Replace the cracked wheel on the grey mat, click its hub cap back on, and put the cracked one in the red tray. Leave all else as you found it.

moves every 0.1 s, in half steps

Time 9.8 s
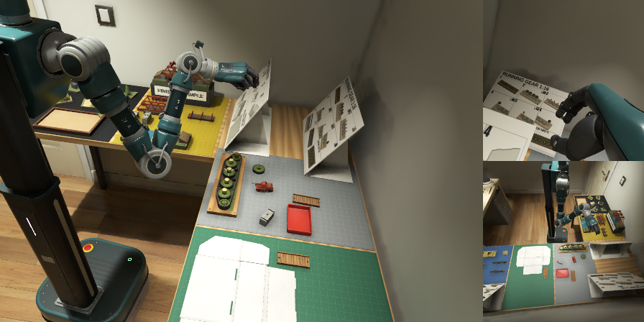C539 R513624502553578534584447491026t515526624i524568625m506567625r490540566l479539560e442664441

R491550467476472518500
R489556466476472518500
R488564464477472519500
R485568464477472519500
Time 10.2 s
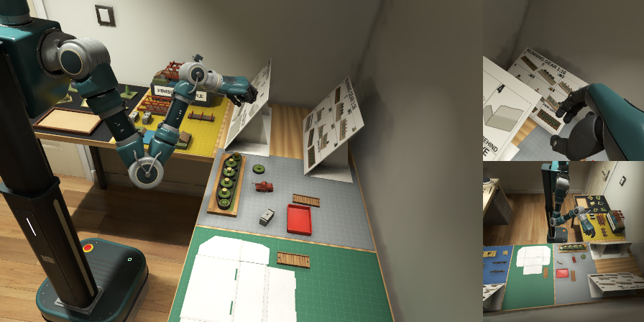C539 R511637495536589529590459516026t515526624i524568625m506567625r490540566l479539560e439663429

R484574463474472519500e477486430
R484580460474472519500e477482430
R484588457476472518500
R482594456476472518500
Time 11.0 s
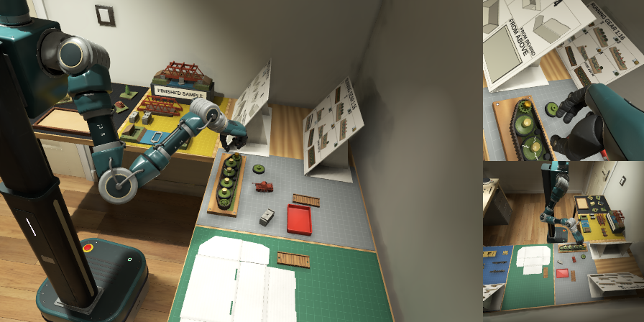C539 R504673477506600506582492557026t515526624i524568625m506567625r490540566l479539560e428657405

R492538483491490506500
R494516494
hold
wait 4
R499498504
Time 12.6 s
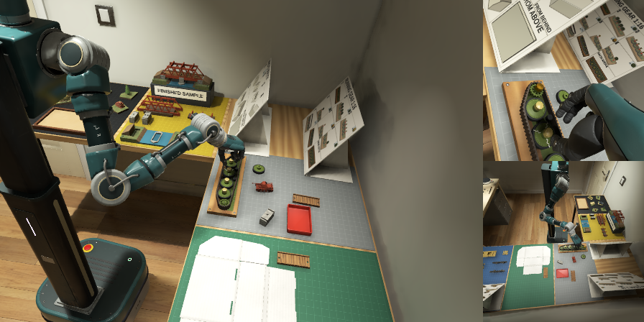C539 R503686475504600503580494560026t515526624i524568625m506567625r490540566l479539560e422657404

R497544500
R499534501
R499524501
R499512501
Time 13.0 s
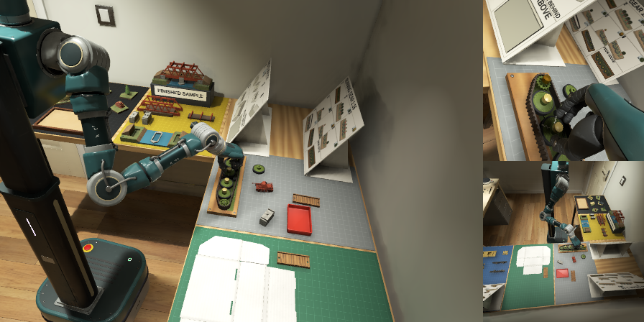C539 R503694475504600503580494560026t515526624i524568625m506567625r490540566l479539560e420659405

hold
hold
hold
Rt500505500i500495500m500495500
hold
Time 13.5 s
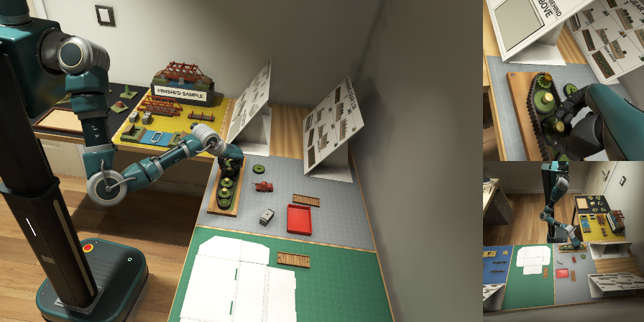C539 R503694475505600503580494560021t515529624i524565626m506564626r490540566l479539560e419659405

Rt500505500i500494500m500495500
Rt500504500i500494500m500495500
Rt500504500i500494500m500495500
Rt500505500i500494500m500495500
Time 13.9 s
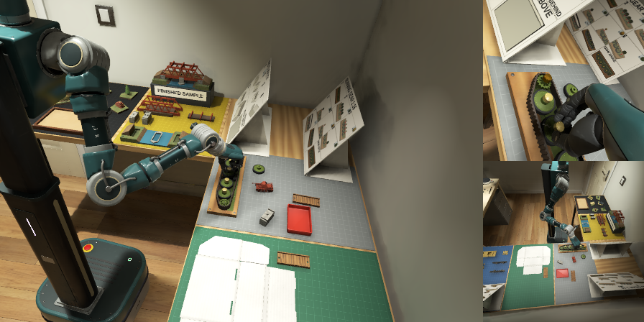C539 R503694475505600503580494560011t515533625i524559626m506558626r490540566l479539560e419659405

Rt499500500m500494500
Rt500504499i499497499m500498499
Rt501511496i498494497m500496497r500501498l500500498
Rt502518494i498492497m500494496r500500497l501500497
Rt501514495i499493497m500495497r500500497
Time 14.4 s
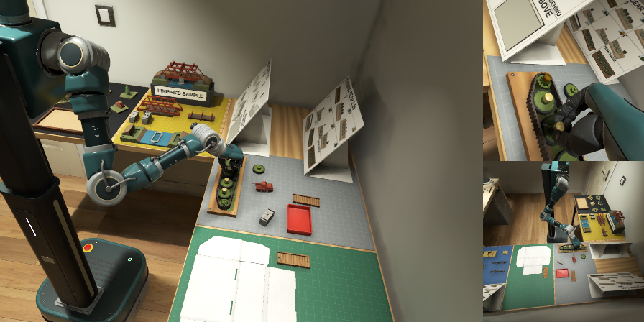C539 R503694475504600503580494560007t515535624i524558626m506556625r490540563l479539558e419659405

Rt501513496r500500497l501501497
Rr500500497
Rt501512496r500500497l500500498
Rr500500497l500500498
hold
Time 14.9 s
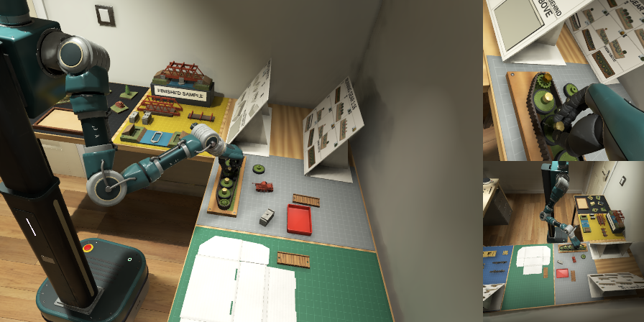C539 R503694475504600503580494560007t515535624i525557625m506556625r491540559l479540554e419659405

R499494501r500501497l500501498
R499490501
R499486501
R497482503t502514496i498492498r499501499l500501499
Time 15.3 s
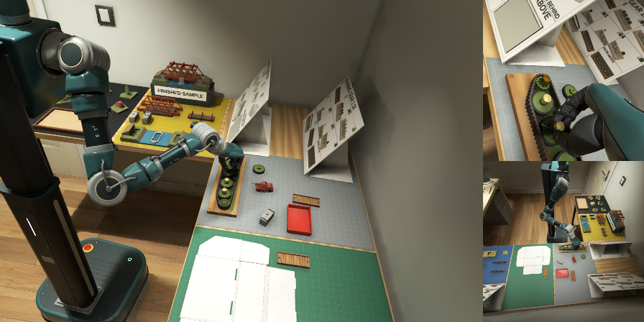C539 R503692475505600504580494560007t515535624i524557625m506556625r491541557l479541552e420659405

R496480501t503515495i498492497m499495498
R497480500m499494498r499501499l500501499
R500476500t503515495r500502499
R500476500m500493497
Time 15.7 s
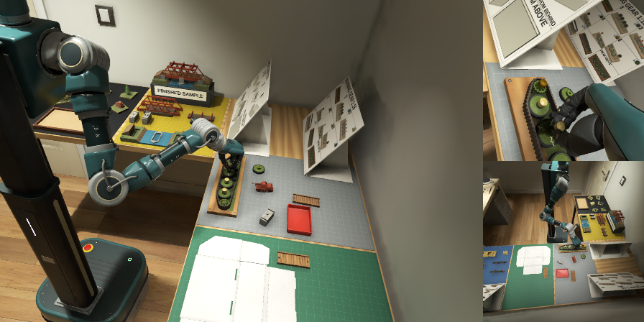C539 R503688475505600504580494560006t515535624i524557625m505556625r490543556l478542551e421658404

R499482501
Rt502511497i498493498m500495498
hold
hold
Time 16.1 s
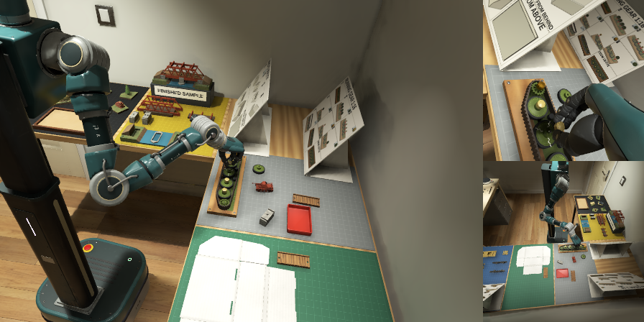C539 R503687475505600503580494560007t515535624i524557626m506556625r490543556l478542551e422658404

Rt502512496
R504500501m500496498
R535500508500494500500t502510497i498494498
R572498517500490500500t502509497
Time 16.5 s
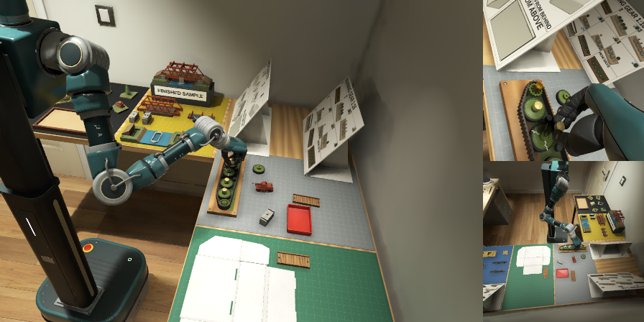C539 R507687475504600503579494562007t515535624i524557626m506557625r490543556l478542551e424657404

R596498521500488500500m500497498
R599498521500488500500i499494498
R594498520500488500500t502510497
R592496520501488499500t502511497i499493498m500496499
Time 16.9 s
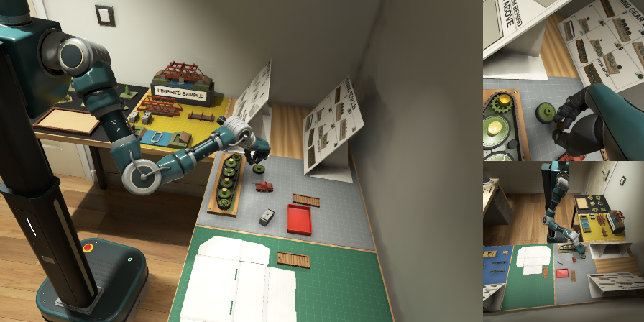C539 R527687480503600504573495568007t515535624i524557626m506557625r490543556l478542551e442652410

R592496520500488497500
R594496520500488497500i498493497m500495498
R594498520499486499500t501511497
R593500518500486500500
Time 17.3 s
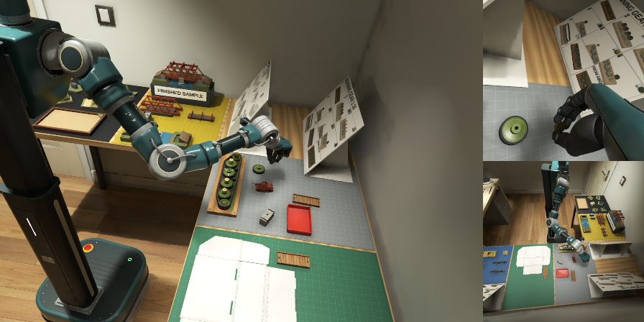C539 R547687484503600504566495575007t515535624i523557625m506556625r490543556l478542551e458645419

R585506518500488500500
R572514514501490499500
R547532508500494497500
R524546505
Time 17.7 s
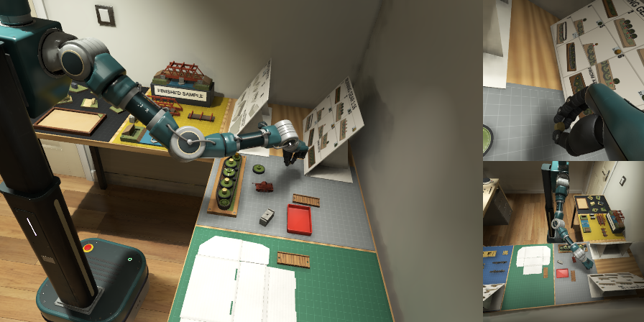C539 R560690486503600504562495578007t515534624i523557625m506556625r490543556l478542551e469638432

R506560503
R499560501
R496550499
R496530499
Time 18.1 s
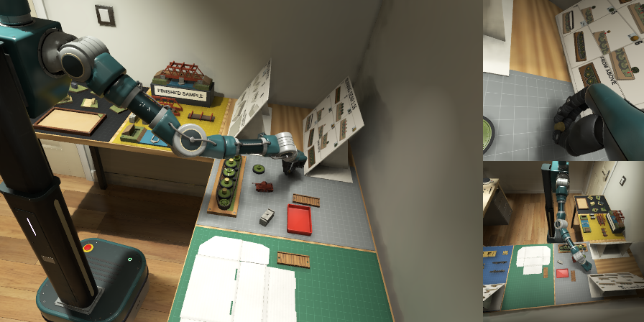C539 R561702487503600504562495578007t515534624i523557625m506556625r490543556l478542551e470640438

R496512499
hold
hold
R494502500t502508498i499495499m500497499
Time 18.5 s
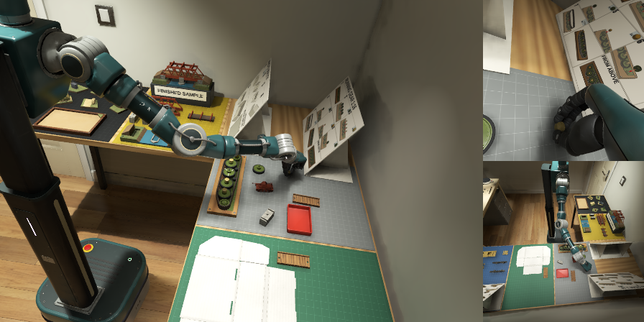C539 R561703487504600504562494578007t515535624i523557625m506556625r490543556l478542551e470640439

Rt501503499i500498499m500499499
Rt500499500i500500499m500501500
Ri500501500m500501500
Rt500498500i499502500m500502500
